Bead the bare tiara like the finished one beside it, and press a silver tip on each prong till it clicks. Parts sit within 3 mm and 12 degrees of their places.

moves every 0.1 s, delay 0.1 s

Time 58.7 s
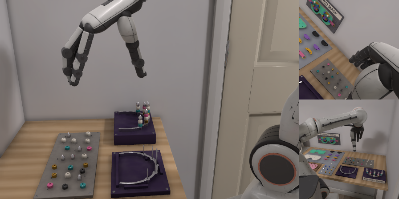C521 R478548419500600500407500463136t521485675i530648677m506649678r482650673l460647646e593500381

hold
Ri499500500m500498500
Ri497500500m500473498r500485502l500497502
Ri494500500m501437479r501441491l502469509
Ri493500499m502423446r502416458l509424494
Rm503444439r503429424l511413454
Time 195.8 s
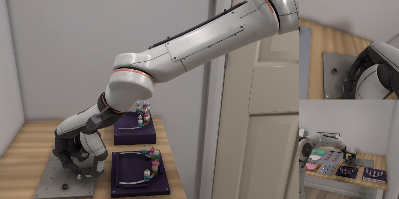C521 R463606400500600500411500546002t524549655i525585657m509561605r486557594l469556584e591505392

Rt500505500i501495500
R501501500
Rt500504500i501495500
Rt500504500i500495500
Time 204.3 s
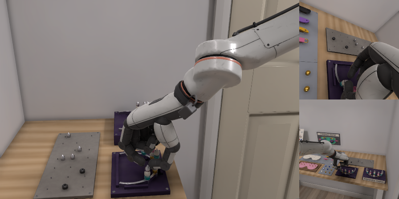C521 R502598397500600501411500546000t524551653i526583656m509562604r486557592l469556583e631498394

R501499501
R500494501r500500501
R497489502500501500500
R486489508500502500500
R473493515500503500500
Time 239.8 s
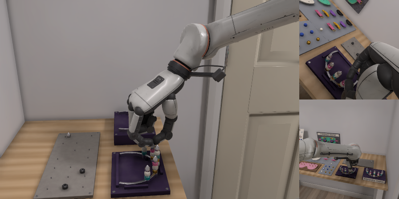C521 R505596418499600500408499460000t524555653i527576655m509562601r486558590l470556581e622498396

R501504499i500501500
R500500500t500498500i500502500
R500499500t500497500i500503500
R500498500t500496500i499506500m500500501r500500501l500500501
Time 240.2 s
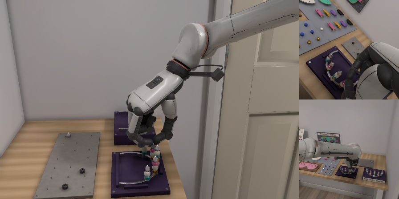C521 R505596418500600500408500460000t524553653i527577655m509562601r486558590l470556581e622498396

Rt500498501i499506501m500500503r500500502l500500502
Rt500499501r500500503
Rt500499501i499502501m499500503l501499502
hold
R501499500r500500501
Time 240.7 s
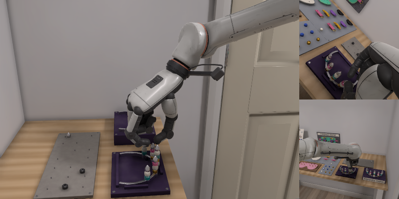C521 R505596418500600500408500460001t524550654i526583656m509562604r486558593l470556584e622498396

R500495500m500500501
R496491502
R484492509
R472496517500501500500
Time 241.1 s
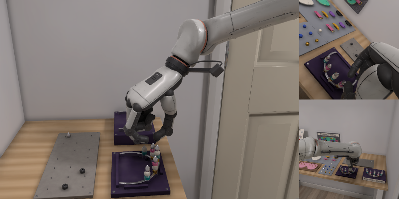C521 R503593419500600500408500460002t524549654i526584656m509562605r486557593l470555584e622498396

R461501523
R455503526500501501500
R453505527500502501500
R453505527
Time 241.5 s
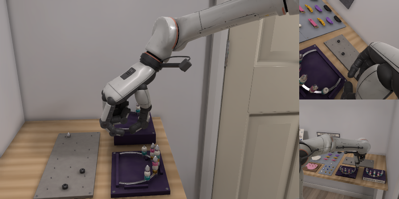C521 R485594430501600500408501461002t524549654i525584656m509562605r486557593l470555584e606501403

R453507528
R453507528501502502500m499500500
R454508527
R452508527500502502500i501500500
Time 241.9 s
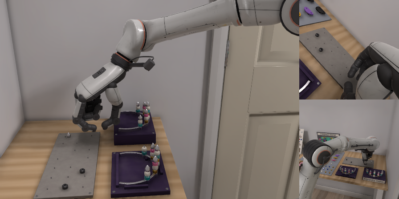C521 R465597442502600500407501463002t524549654i526584656m508562605r486557593l470555584e586510413

R455511526
R459511524501502502500
R471510517
R482508510
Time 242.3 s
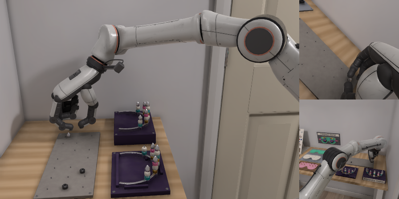C521 R446603453502600499406501465002t524549654i527584656m508562605r486557593l470555584e568526423

R493504504
hold
hold
hold
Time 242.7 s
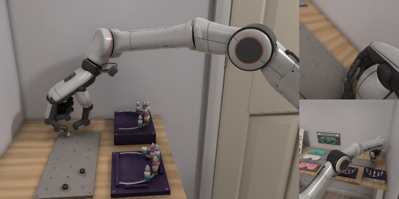C521 R443605455501600500406500465002t524549654i527584656m508562605r486557593l470555584e564532425

Ri499500500m501500500
hold
R501498500
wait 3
R498503496
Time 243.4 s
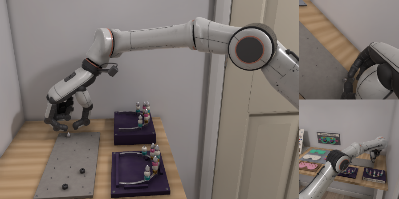C521 R443605455500600500406500465002t524549654i526584656m509562605r486557593l470555584e564532425

R496508494
R497509496
R500505499t500503500i500498500
R501502499t500505500i500496500
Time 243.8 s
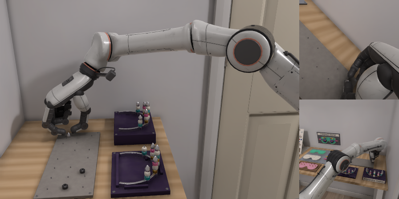C521 R441608454500600500406500465002t524549654i526584656m509562605r486557593l470555584e563533425

Ri500496500
Rt500504500i500495500
Rt500503500i500495500
Rt500499500i500499500
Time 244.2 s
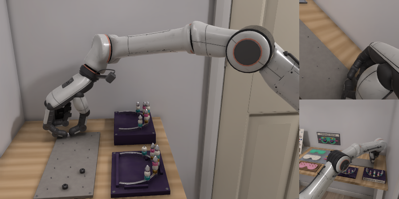C521 R441609454500600500406500465000t524554654i526581657m509562605r486557593l470555584e563533424

Rt501502498i501497498m500500499r500500499l500500499
Rt501505497i501495496m500500495r500500496l500500496
R502499500t501507497i501494496l501501496
R502498500m500500495r500500496l501501496
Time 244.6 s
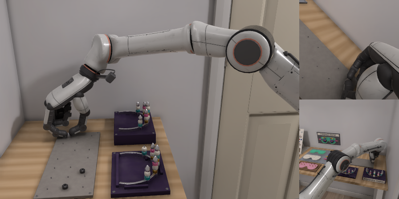C521 R441609454500600500406500465000t524553654i526580657m509562603r486557592l470555583e563533424

R501492500i501493497m500500496r500500496l501501496
R503486499m500500496r500501496
R511481495500499500500m500500496r500501496l500501497
R521481490500497500500m500500496r500501496l500501497
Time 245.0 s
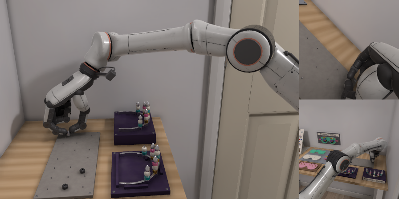C521 R441606454500600500406500465000t524553655i526580657m509562597r486558586l470557578e564532424

R532483484500495500500m500500496r500501496l500501497
R541485479500493500500m500500496r499501496l500501497
R547487477500493500500
R548489477500493499500m500501497r499502498l500501498
